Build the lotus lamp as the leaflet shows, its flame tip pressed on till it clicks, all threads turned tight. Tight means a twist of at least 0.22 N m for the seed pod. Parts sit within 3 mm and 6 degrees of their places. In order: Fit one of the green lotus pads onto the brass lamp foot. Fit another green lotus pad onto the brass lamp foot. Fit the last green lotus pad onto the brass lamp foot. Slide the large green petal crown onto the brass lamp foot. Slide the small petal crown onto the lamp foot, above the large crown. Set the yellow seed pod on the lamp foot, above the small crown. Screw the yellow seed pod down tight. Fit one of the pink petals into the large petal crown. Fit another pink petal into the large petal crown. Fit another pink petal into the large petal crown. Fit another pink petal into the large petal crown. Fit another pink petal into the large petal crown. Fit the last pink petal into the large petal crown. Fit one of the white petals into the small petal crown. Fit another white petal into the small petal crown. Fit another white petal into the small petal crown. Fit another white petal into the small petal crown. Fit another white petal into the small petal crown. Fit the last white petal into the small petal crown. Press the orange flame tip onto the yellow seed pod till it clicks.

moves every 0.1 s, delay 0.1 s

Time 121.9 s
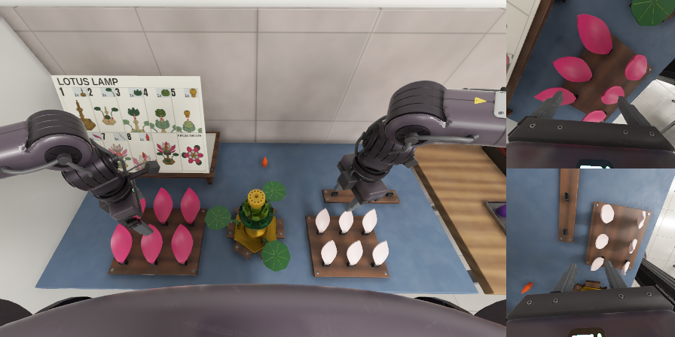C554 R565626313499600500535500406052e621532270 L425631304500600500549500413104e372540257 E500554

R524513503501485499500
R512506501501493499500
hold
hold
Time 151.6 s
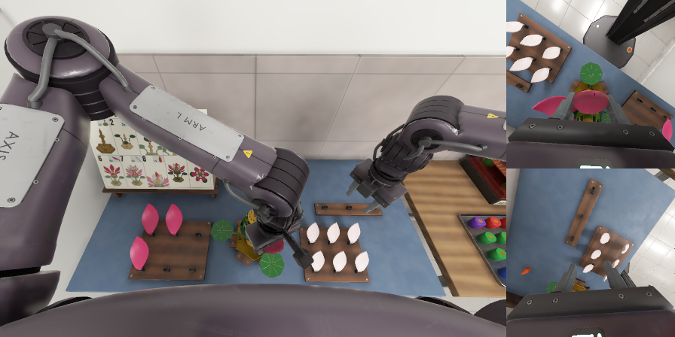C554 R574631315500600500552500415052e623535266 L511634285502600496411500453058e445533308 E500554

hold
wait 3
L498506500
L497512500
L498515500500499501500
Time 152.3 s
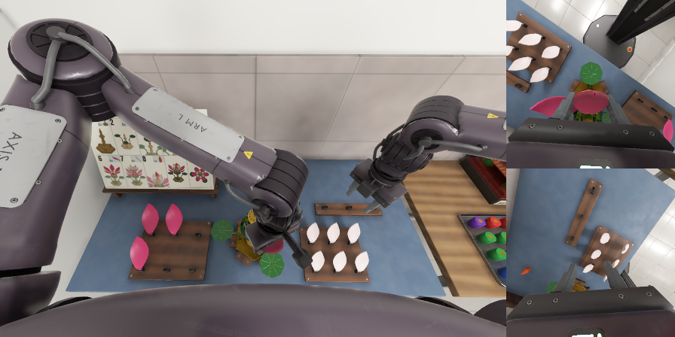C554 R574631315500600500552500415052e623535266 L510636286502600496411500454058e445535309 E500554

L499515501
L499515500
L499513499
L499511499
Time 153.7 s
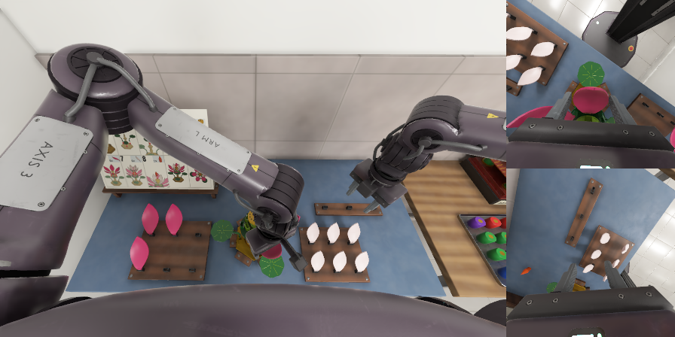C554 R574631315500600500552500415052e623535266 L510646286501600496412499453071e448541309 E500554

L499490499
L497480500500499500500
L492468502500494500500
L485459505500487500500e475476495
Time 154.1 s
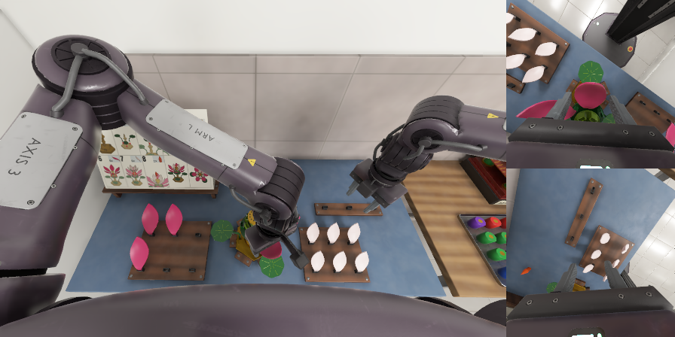C554 R574631315500600500552500415052e622535266 L509637287501600496414499449071e444536309 E500554

L471461510500475501500e461478493
L459470515500464502500e451486491
L452486517500457502500e449490488
L450501517500455502500e452494485
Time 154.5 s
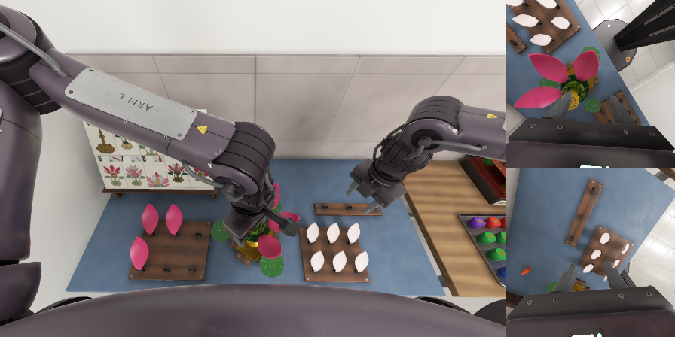C554 R574631315500600500552500415052e623535266 L493625293502600497449498414071e424529304 E500554

L451513517500455502500e454507486
L452520518500455502500e455515485
L451524518500455502500e458518483
L451525517500455502500e459518480
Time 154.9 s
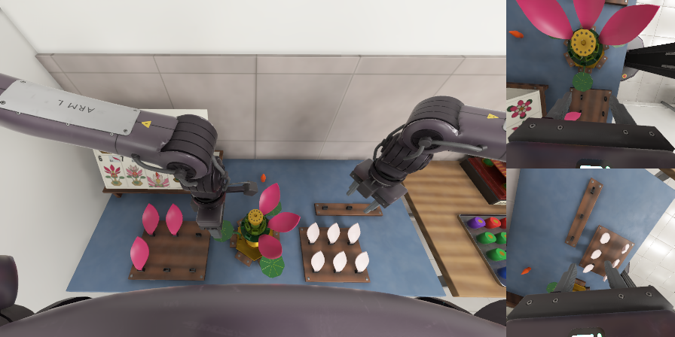C554 R574631315500600500552500415052e623535266 L472633301501600497517497401071e404533297 E500554

L450525517501455501500e460523476
L450525517501455501500
L450525517501455501500
L452525517501455501500
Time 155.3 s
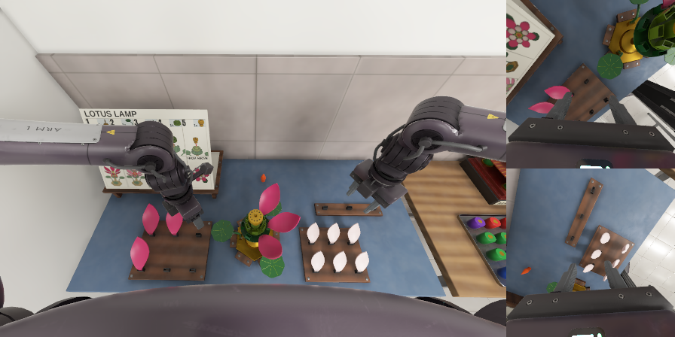C554 R574631315500600500552500415052e623536266 L453643308501600498571498429071e391541288 E500554

L452526518501455501500
L454528517501458501500
L466537512501469501500e496513494
L480546507501481500500e504519504
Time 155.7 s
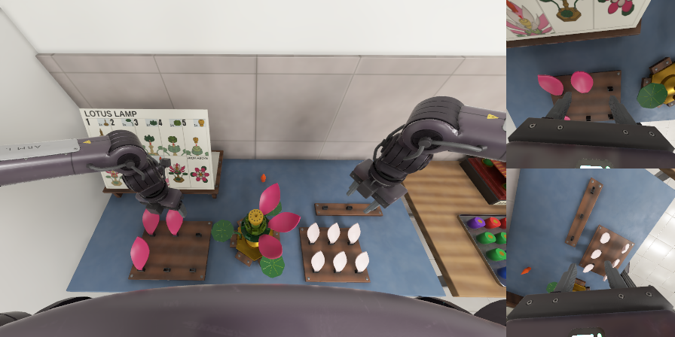C554 R574631315500600500552500415052e624536266 L431659316500600500600500492071e382550277 E500554

L491543504501491500500
L498535500
L501525499
L501517498
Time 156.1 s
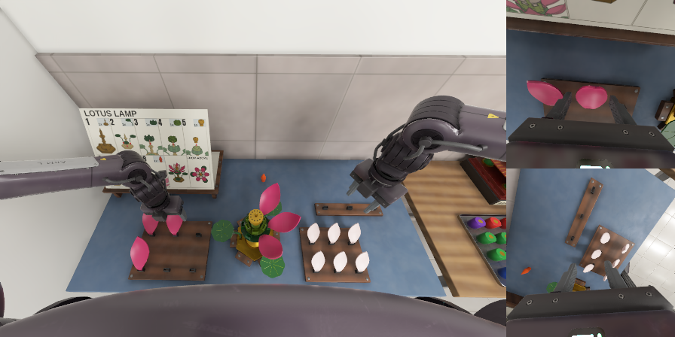C554 R574631315500600500552500415052e623535266 L429675317500600500600500500071e384558280 E500554

L501508499
hold
L500499499
hold
hold
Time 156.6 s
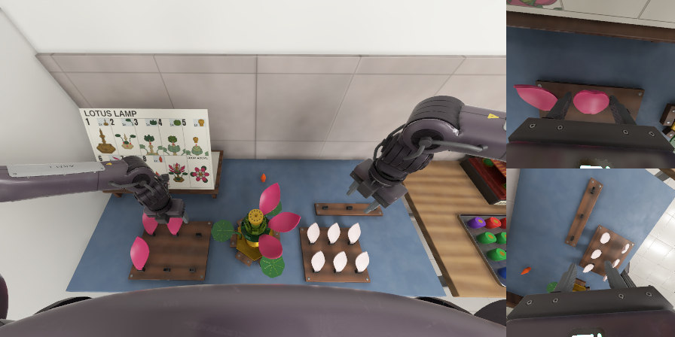C554 R574631315500600500552500415052e623535266 L429677317500600500600500499071e384559281 E500554

hold
hold
L501499499
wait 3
L500500499500500500460
L500500499500500500460
L500499499500500500460
hold
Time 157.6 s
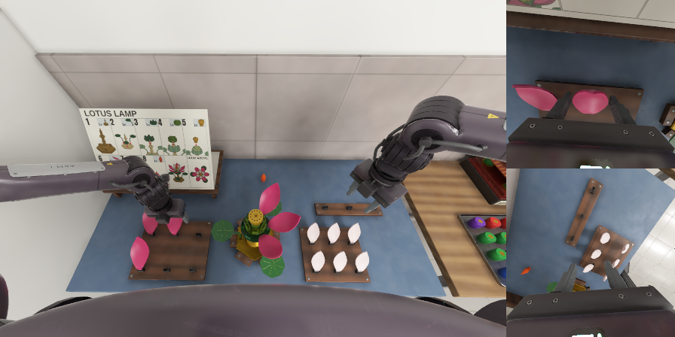C554 R574631315500600500552500415052e623535266 L429677317500600500600500499071e385559281 E500554

L500499499500500500460
L500500499500500500490
L500495499500500500490
L500487499500500500490
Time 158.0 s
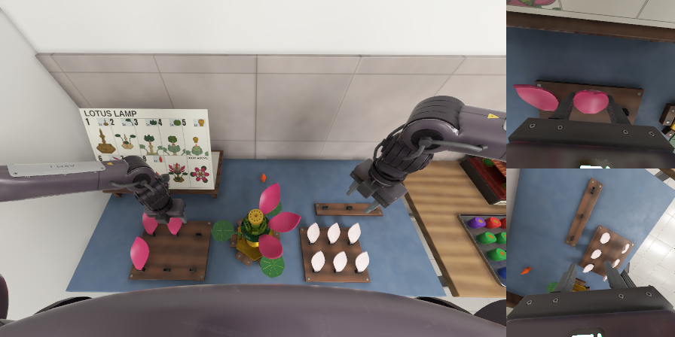C554 R574631315500600500552500415052e623535266 L429677317500600500600500499058e384559281 E500554

L500477499500501500500
L501467499500504500500
L506466500500515500500e498483499
L512473500500532501500e504483508
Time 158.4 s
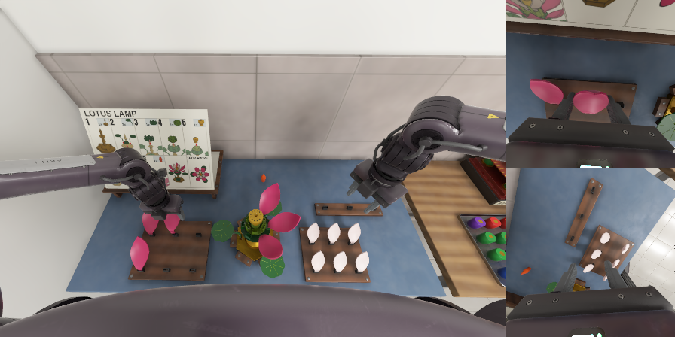C554 R574631315500600500552500415052e623535266 L430665317500600501600500494058e382553278 E500554

L516481501500543501500
L518487501500546501500
L518490500500546501500
L517491500500545500500e508499510
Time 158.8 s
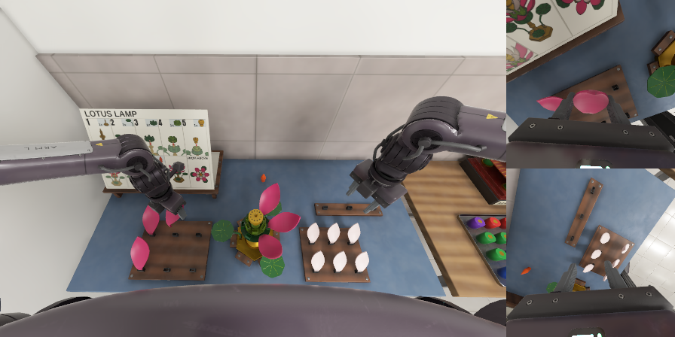C554 R574631315500600500552500415052e623536266 L436658318500600501581501442058e384550281 E500554

L517490500500545500500e510498511
L516490500500546501500e512493513
L517490501500546501500e512489513
L518491501500546500500e514490513
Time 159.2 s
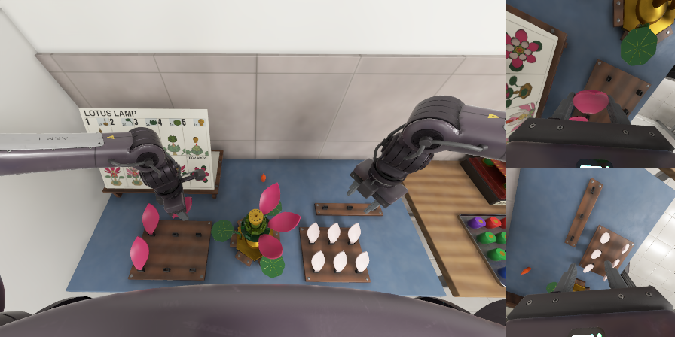C554 R574631315500600500552500415052e623535266 L444654319499600501515501401058e390546288 E500554

L517491500500546500500e514490512
L517490500500546501500e514489512
L517490500501546501500e516489512
L516491501500546501500e516488511
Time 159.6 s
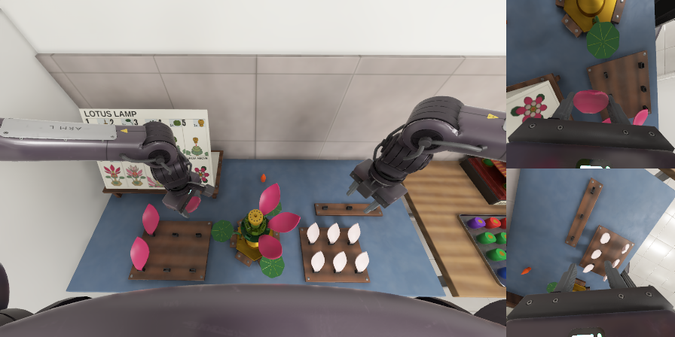C554 R574632315500600500552500415052e623536266 L452650319499600501447501415058e396542293 E500554

L516490501500546501500e516488510
L517490500500545501500e514492509
L517490500500546501500e512498508
L517490500500546501500
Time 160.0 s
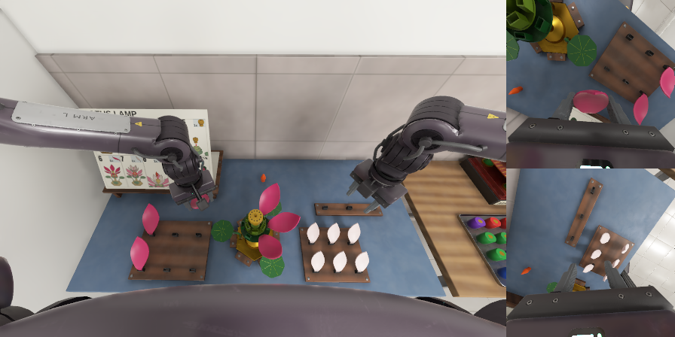C554 R574631315500600500552500415052e623536266 L460646320498600502405499470058e402538296 E500554

L516490500499546501500
L516490501499546501500
L517490501500546501500
L517491500500546501500e520485506
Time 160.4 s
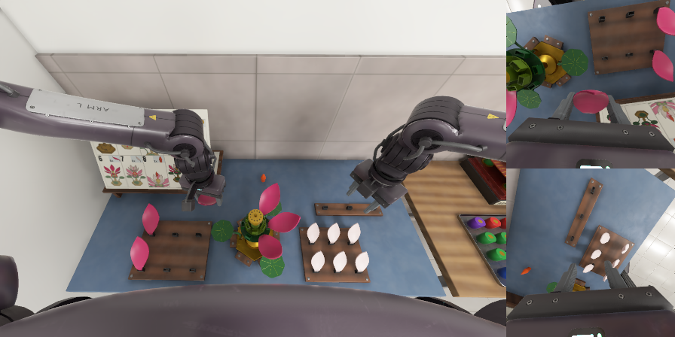C554 R574631315500600500552500415052e623535266 L467641321498600502408497540058e409533300 E500554

L517491500500546501500
L516490500500546501500
L516490500499546501500
L516490501499546501500
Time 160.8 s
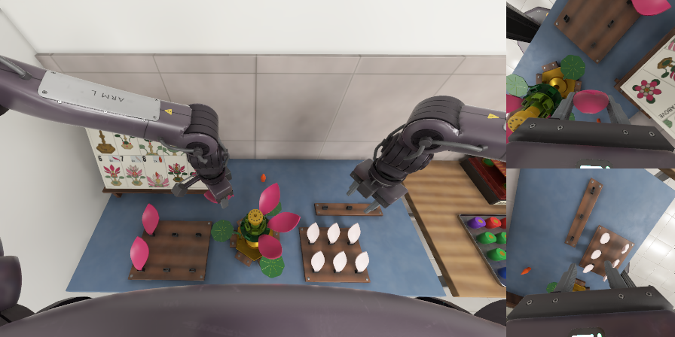C554 R574631315500600500552500415052e623535266 L474638321498600503449496586058e415528301 E500554

L516490501500545502500e523484502
L516490500500546502500e524484501
L517490500499546502500e522486500
L516490500499546501500e522486498
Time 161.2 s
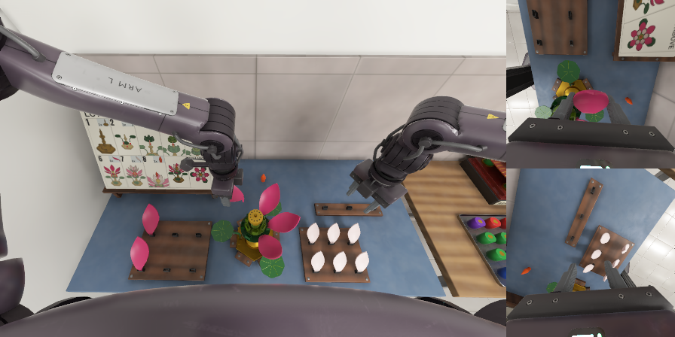C554 R574631315500600500552500415052e623536266 L483633322498600504526497597058e427520302 E500554

L515492500499545501500
L514494500500542502500
L511500500500534501500
L508509500500523501500
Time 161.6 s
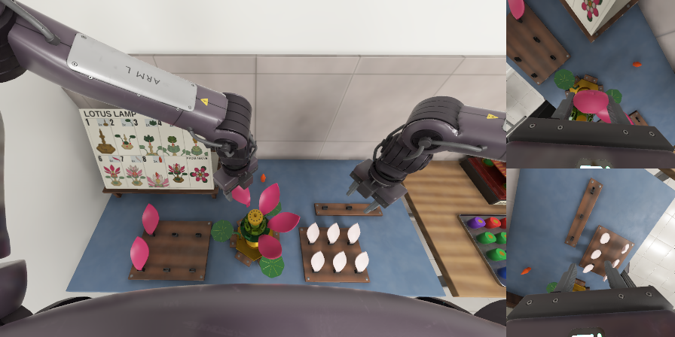C554 R574631315500600500552500415052e623535266 L490630323498600504580499561058e435515301 E500554

L504511499500512500500
L500505499500504500500
L498500499500501500500
hold
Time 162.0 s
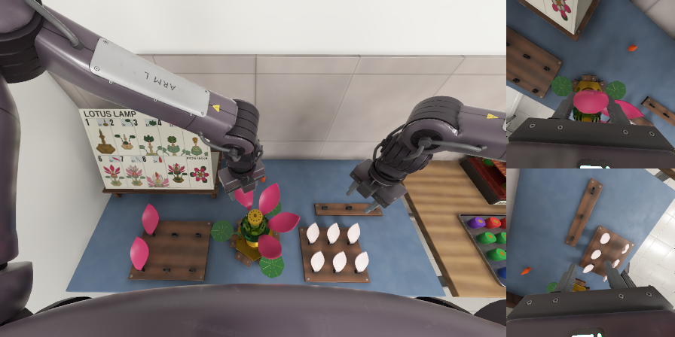C554 R574631315500600500552500415052e623535266 L491634323498600504588500547058e437516301 E500554

L499499499
hold
hold
hold
hold
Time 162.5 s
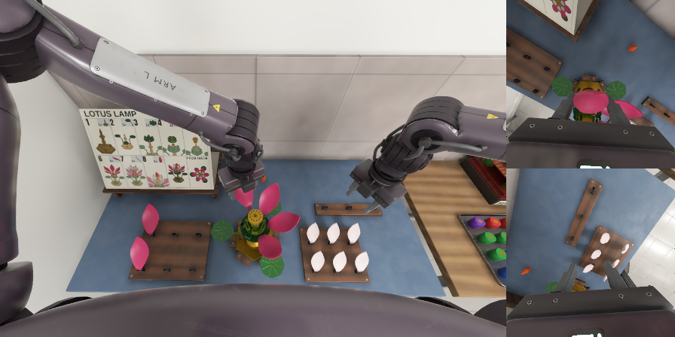C554 R574631315500600500552500415052e623535266 L491634323498600504588500547058e437516301 E500554

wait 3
L498500499
hold
hold
L499499498
hold
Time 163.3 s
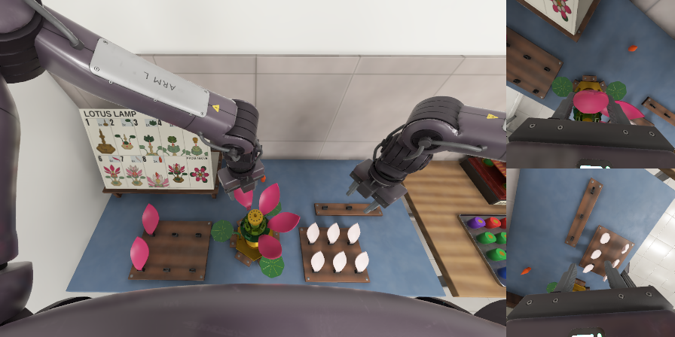C554 R574631315500600500552500415052e623535266 L491634323498600504588500547058e437516301 E500554

L499500499
L499506498500500499500
L499512497499499499500
L499515498499499499500
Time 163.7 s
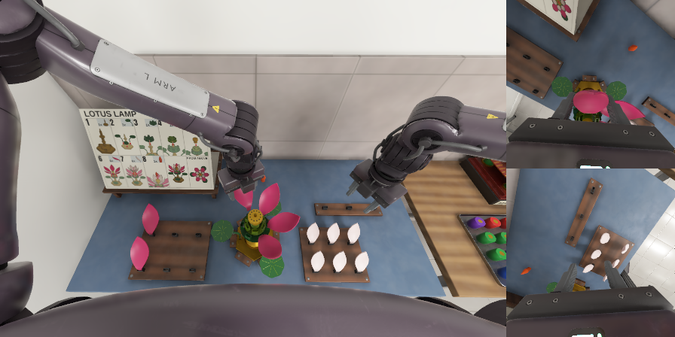C554 R574631315500600500552500415052e623535266 L491636322498600504588500547058e437518303 E500554

L500516498
L499515498500500499500
L499513498
L499510499
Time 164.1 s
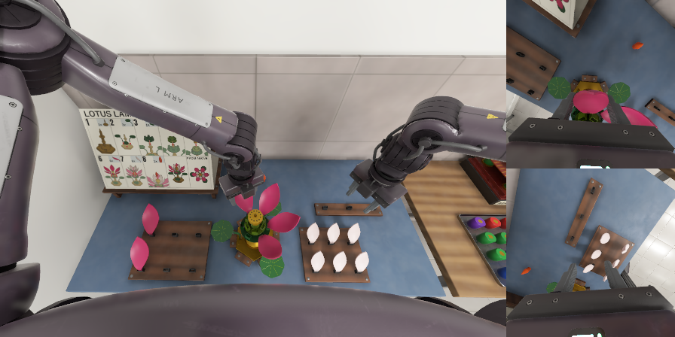C554 R574631315500600500552500415052e623535266 L491643322499600503588499548058e438523304 E500554

L499509498
hold
hold
L499500498
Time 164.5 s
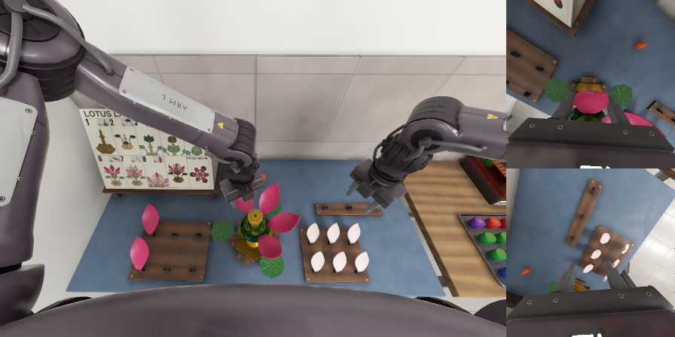C554 R574631315500600500552500415052e623535266 L491646322499600503588499548058e439524305 E500554

hold
L499500498500500500513
hold
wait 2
L499498500
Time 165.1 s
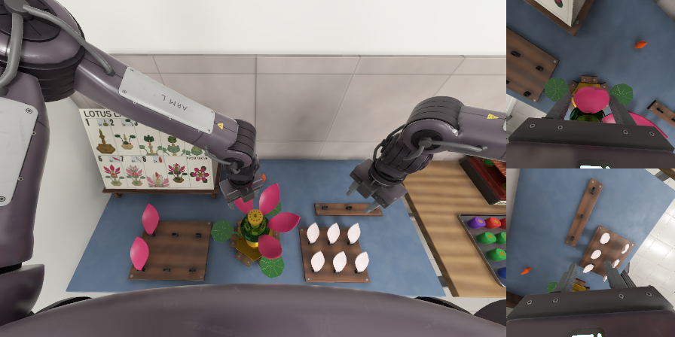C554 R574631315500600500552500415052e623535266 L491646322499600503588499548071e439524305 E500554

L499490500
L498479499500498500500
L494465496500491500500
L490456494500482499500
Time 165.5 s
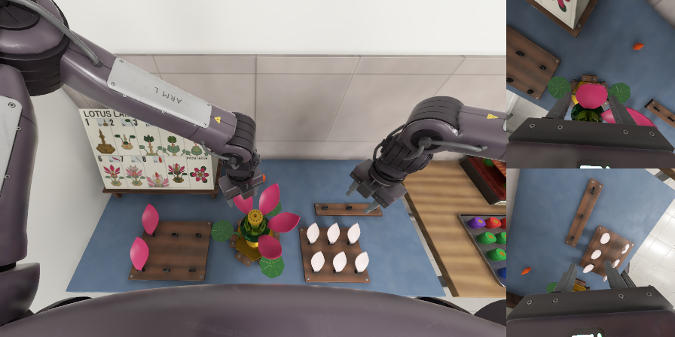C554 R574631314500600500552500415052e623535266 L490637321499600503585499553071e435519302 E500554

L483463492500469499500
L477477491500458499500e471494490
L475490490500453498500e472502493
L476498490500453498500
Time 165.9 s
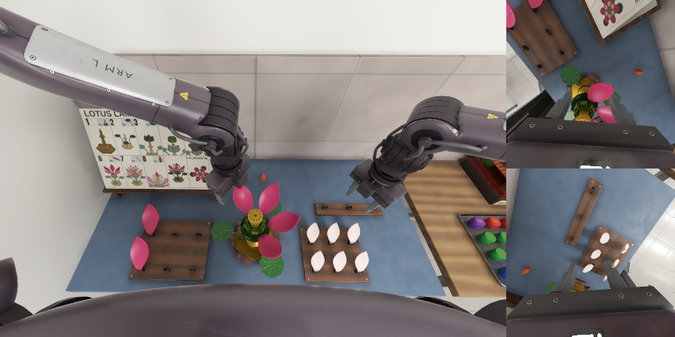C554 R574631315500600500552500415052e623535266 L483626319500600503550497587071e425514299 E500554

L476504490499453499500
L475507490499453499500
L475509489500453499500
L475509489500453499500e478511493
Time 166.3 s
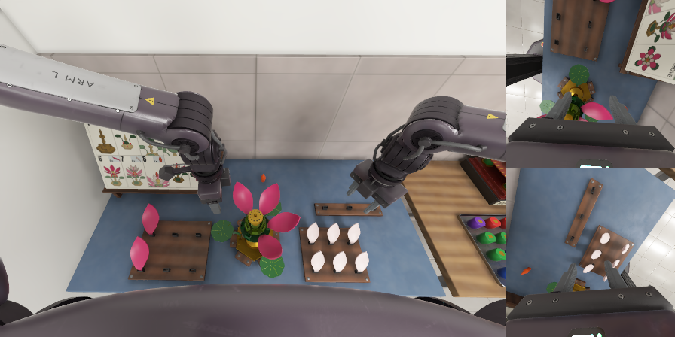C554 R574631315500600500552500415052e623536266 L471629314500600502471498596071e410521295 E500554

L475510490500453499500
L476509490500454499500
L476510489500453499500
L476510490500453500500
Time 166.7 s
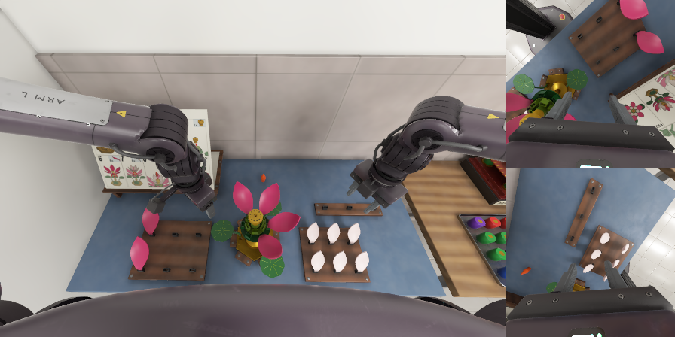C554 R574631315500600500552500415052e623536266 L462632310500600502420499560071e402525292 E500554

L476509490500453500500
L476509490500453499500e474522484
L475509490500454499500e476521482
L475510489500454499500e478515480
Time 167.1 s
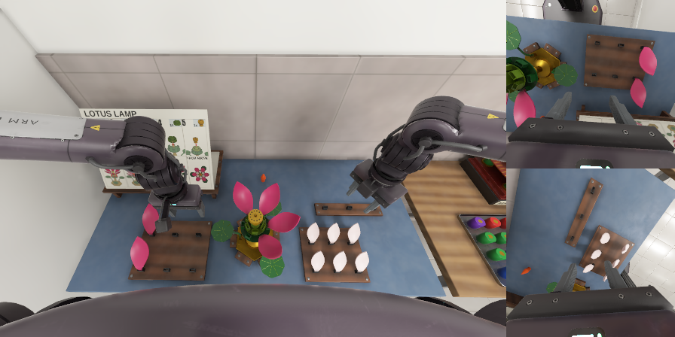C554 R574631315500600500552500415052e623536266 L450637306500600501401500483071e388535283 E500554

L476510490500453500500
L476509490500453500500
L476509490500453500500
L477509490500453499500
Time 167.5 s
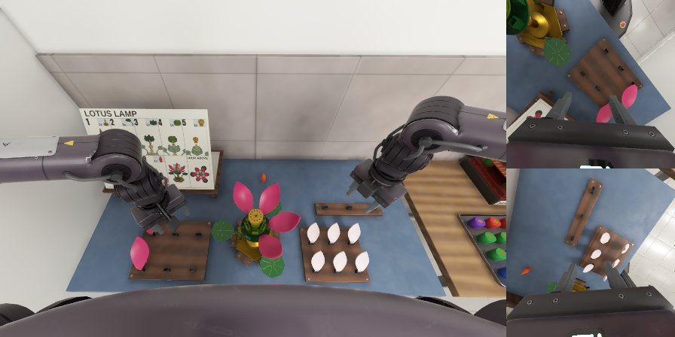C554 R574631315500600500552500415052e623535266 L440642302500600501438501422071e379541273 E500554

L477509490500454499500
L476509490500454500500
L475510490500453500500
L476509490500453500500
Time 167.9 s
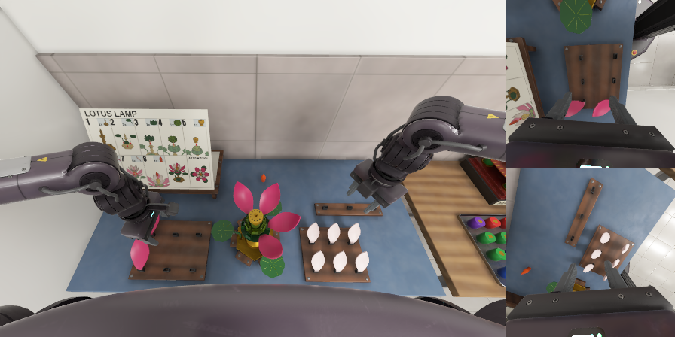C554 R574631315500600500552500415052e623535266 L430646298500600501505501400071e373547260 E500554

L477509489499453500500
L477509490500453500500
L476510490500454500500
L476510490500454499500
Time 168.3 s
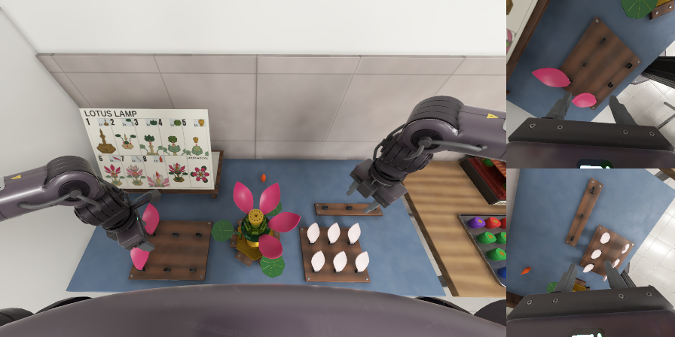C554 R574631315500600500552500415052e623535266 L419651293500600500570500429071e370552247 E500554

L476509490500453500500
L477512490500455500500
L482526492500463500500
L487540494500473500500
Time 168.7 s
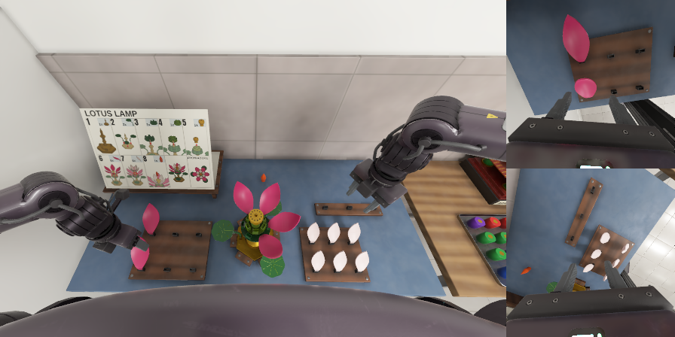C554 R574631315500600500552500415052e623536267 L409658290500600500599500487071e369554239 E500554

L493542497500486500500
L498536498500496500500
L500527499e504507518
L501518499e503508511
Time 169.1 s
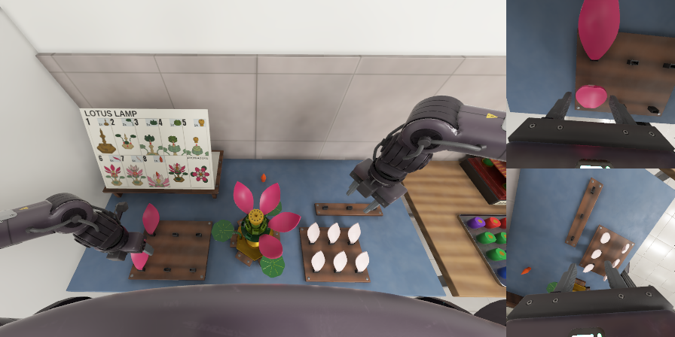C554 R574631315500600500552500415052e623535266 L408675289500600500600500500071e370556247 E500554

L501508498
hold
hold
hold
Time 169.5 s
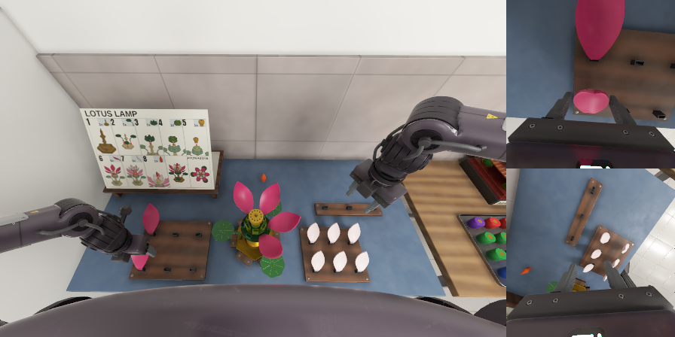C554 R574631315500600500552500415052e623536266 L408677289500600500600500499071e370557248 E500554

hold
L500500499
L500500499500500500460
L500500499500500500460
L500499499500500500460
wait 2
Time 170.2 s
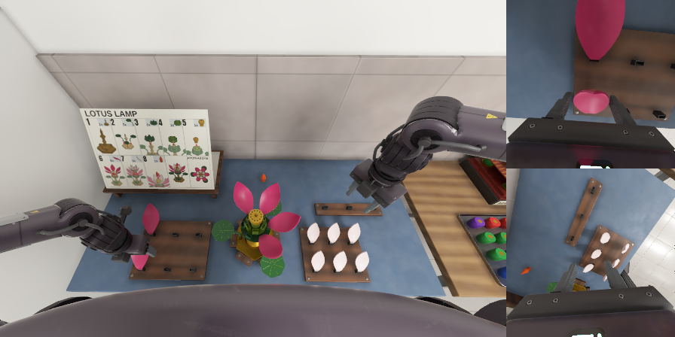C554 R574631315500600500552500415052e623535266 L408677289500600500600500499071e370557248 E500554

L500499499500500500460
L500498499500500500490
L500492499500500500490
L501482499500500500490
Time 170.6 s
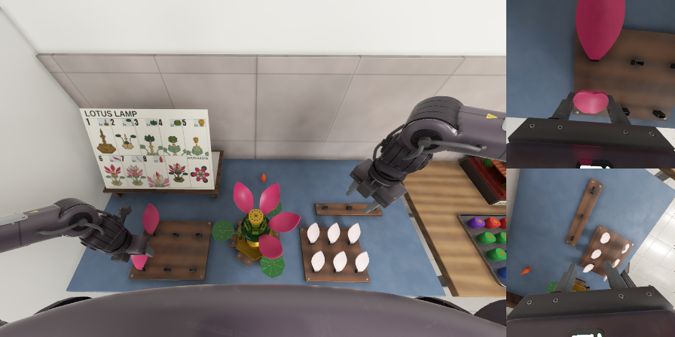C554 R574631315500600500552500415052e623535266 L407677289500600500600500499058e370557248 E500554

L503470499500503500500
L507463499500509500500
L519467499500524501500
L531474498499539501500
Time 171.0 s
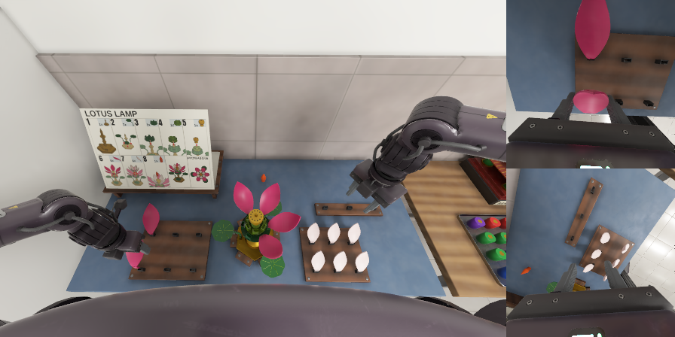C554 R574631315500600500552500415052e624536266 L410663289500600500599500488058e369554241 E500554

L536480498499545500500
L537484499499546500500
L536485498499546500500e507499536
L536485497499546500500
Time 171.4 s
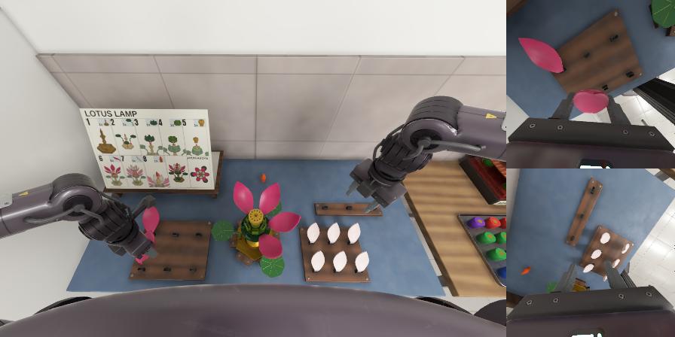C554 R574631315500600500552500415052e623535266 L423656289499600499575500434058e370555249 E500554

L536485497499546500500
L536485497499546499500
L536485498499546499500
L536485498499546499500e525494543
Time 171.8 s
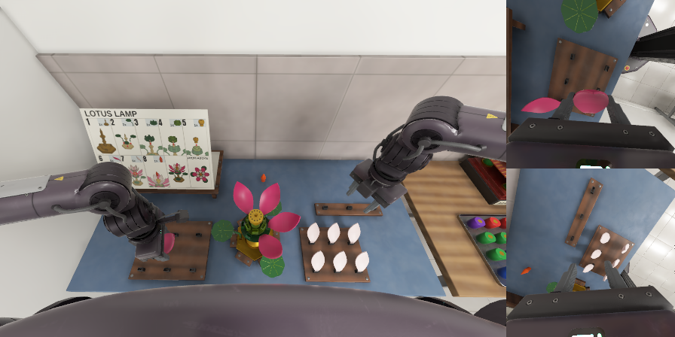C554 R574631315500600500552500415052e623535266 L439649288499600498513499401058e375554266 E500554

L536485498499546499500e531484547
L536485498499546499500e536479544
L536485498499546499500e538476539
L536485497499546499500e540477534
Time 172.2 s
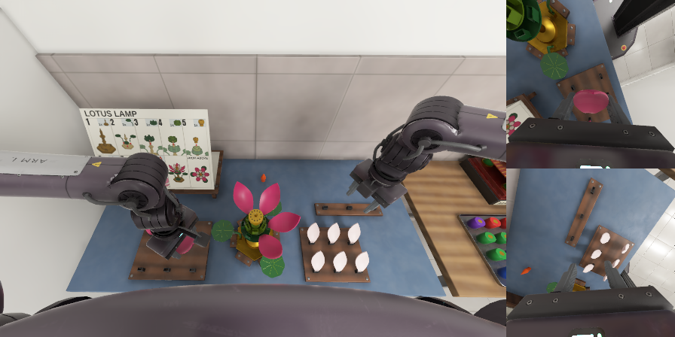C554 R574631315500600500552500415052e623535266 L455643288498600498445497417058e388548286 E500554

L535485497498546499500e539483528
L535485498498546499500e538487524
L535485498499545498500e540479518
L535486498499545498500e542473514
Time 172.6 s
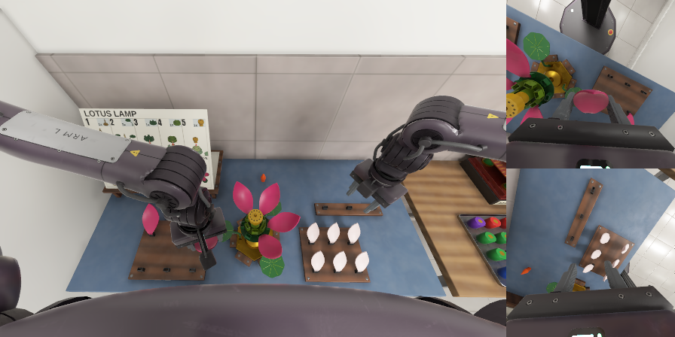C554 R574631315500600500552500415052e623536266 L471636287497600497404496474058e406540300 E500554

L533488498498543498500e537481510
L530491498498539498500e532487507
L521501498499529499500e526496506
L512509499500518499500e518504505
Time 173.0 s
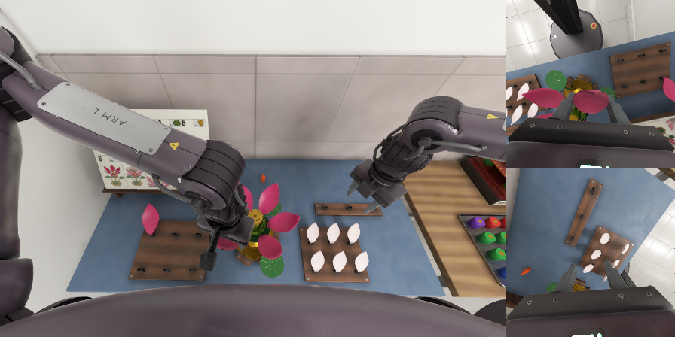C554 R574631315500600500552500415052e623536266 L486631287497600496408499538058e423530305 E500554

L505508498500508499500e506506504
L500502499500502499500
hold
hold
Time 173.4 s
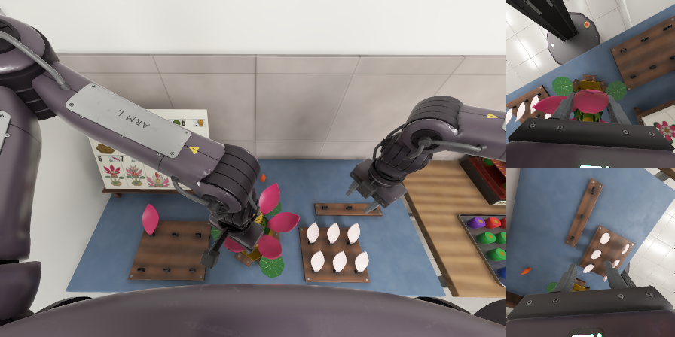C554 R574631315500600500552500415052e623535266 L490634286497600496415500553058e428532306 E500554

hold
hold
hold
hold
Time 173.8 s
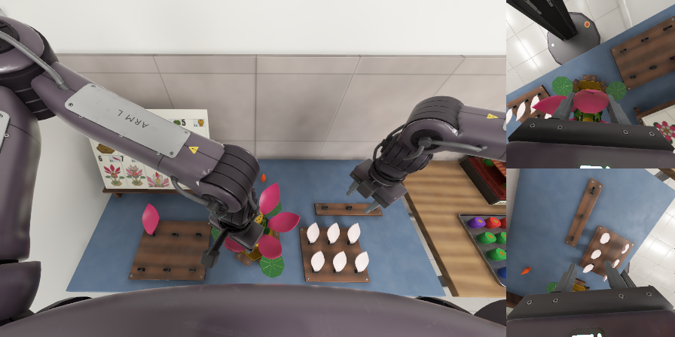C554 R574631315500600500552500415052e623535266 L490634287498600496415500553058e427532306 E500554

hold
L500506499
L501512500501501499500
L500515501
L500516500501500499500
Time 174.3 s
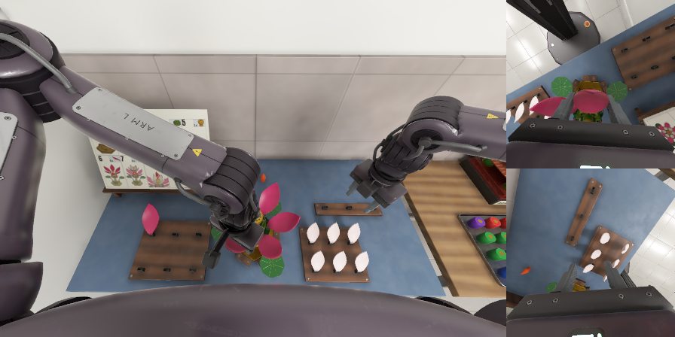C554 R574631315500600500552500415052e623535266 L490637287498600497416500554058e429535307 E500554

L500515499
L499513499
L499511499
L499509499
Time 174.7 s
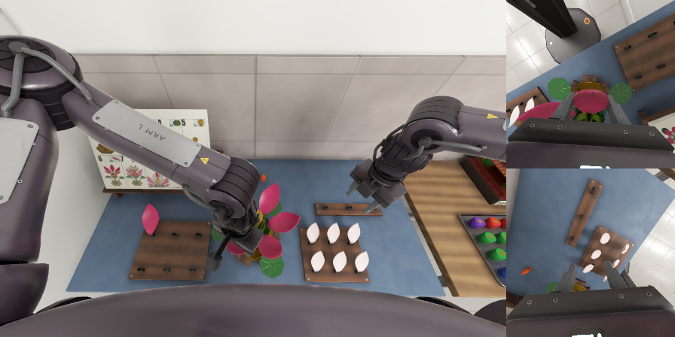C554 R574631315500600500552500415052e623535266 L490644287498600497416500554058e430539308 E500554

L499505499
hold
hold
L499500499500500500513
hold
